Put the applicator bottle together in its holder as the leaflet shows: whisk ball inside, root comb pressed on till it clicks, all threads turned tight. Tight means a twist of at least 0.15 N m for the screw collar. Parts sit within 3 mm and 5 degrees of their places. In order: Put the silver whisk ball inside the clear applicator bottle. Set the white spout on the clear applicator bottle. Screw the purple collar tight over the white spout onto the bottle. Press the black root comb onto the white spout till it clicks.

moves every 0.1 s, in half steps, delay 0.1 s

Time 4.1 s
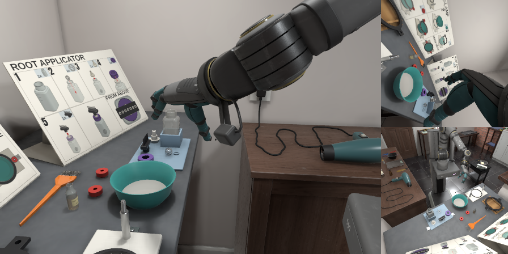C521 R495546361499579561406478527080t513490603i518589604m503590605e589474333

R489554475530450459500
R492542479523462468500
R496530485516474478500
R497516494509486487500
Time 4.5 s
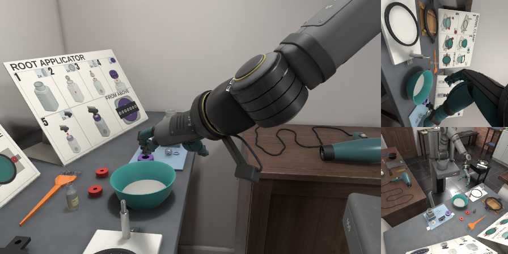C521 R494554358498568573400498499080t513490603i518589604m503590605e584475335

R498506498
hold
hold
hold
hold
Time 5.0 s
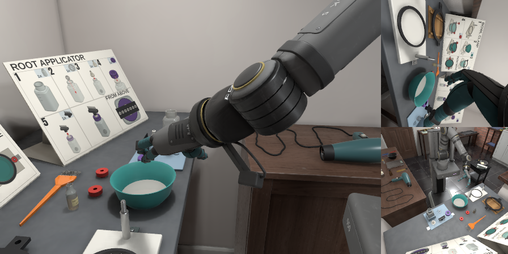C521 R494555357498567575400500497080t513490603i518589604m503590605e583475335

hold
R500500504
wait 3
R500498502
B504501494
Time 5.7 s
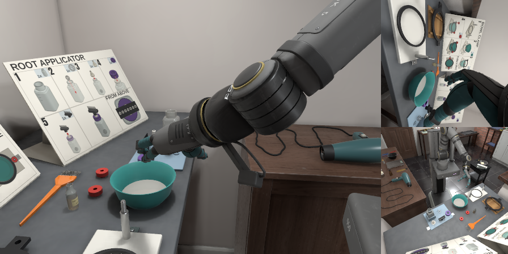C521 R494555358498567575400500497080t513490603i518589604m503590605e583475335

B511504481
B520507465
B529509450
R496502502 B536511438
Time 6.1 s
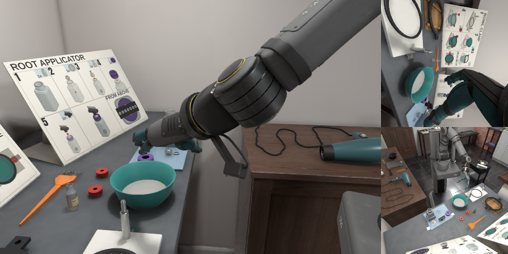C521 R489555368504567574400500506080t513490603i518589604m503590605e576475338

B541512429
B544513425
B544513425
B541512429
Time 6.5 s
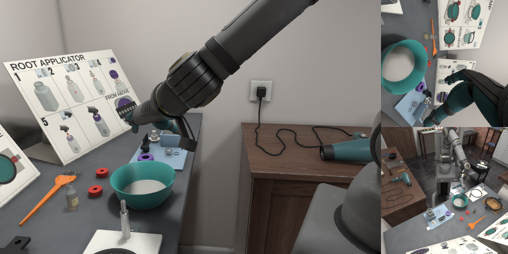C521 R481555394519567572403500526080t513490603i518589604m503590605e561475347

B536511436
B530509448
B522507462
B512504479
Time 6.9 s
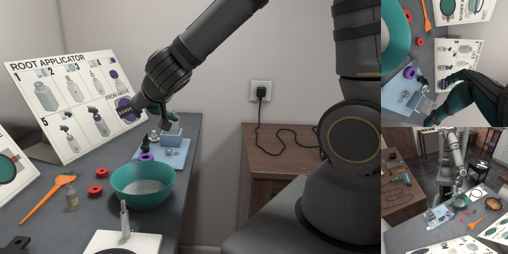C521 R479555414530567568409500540080t513490603i518589604m503590605e551475355

hold
hold
hold
hold
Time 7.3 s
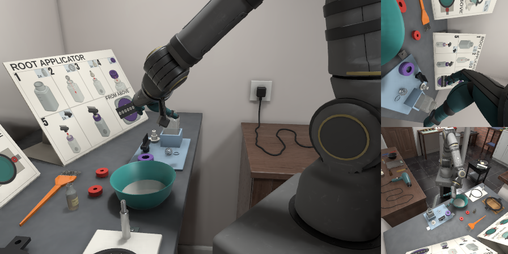C521 R480555415531567568409500542080t513490603i518589604m503590605e550475356

hold
Rm500499500
Ri498500500m500487500
Ri497500500m500460488
Ri496500500m501454471
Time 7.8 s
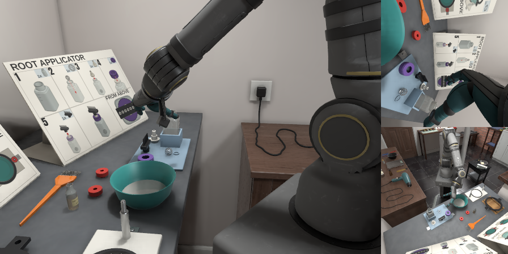C521 R480555415531567568409500542080t513490603i517589604m503581605e550475356

Ri497500500m502465461
Rm502485470
hold
Rm500499494
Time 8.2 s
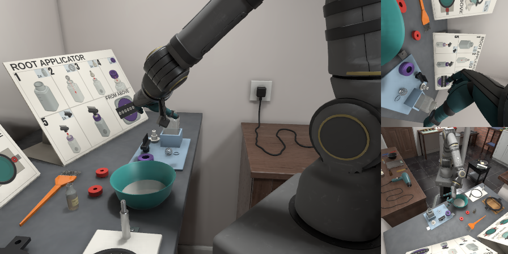C521 R480555415531567568409500542061t513490603i513589604m505537566e550475356

hold
R502512504t500505501i499495501m500500499
R505532509t500511501i499490501
R508560517t500512501i500489501
